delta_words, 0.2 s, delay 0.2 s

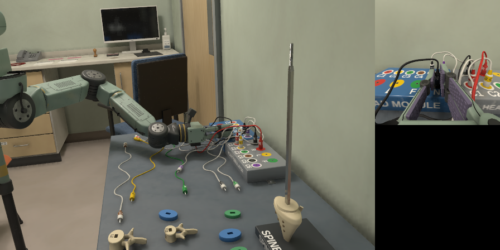R 116 392 1171, 98 4 19, 19 -1 -98, 11. Base. Camera 1221, -2 30 95, 100 6 0

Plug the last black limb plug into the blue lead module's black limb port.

R right 1 up 2 tipaway 0 close 11 B500500500
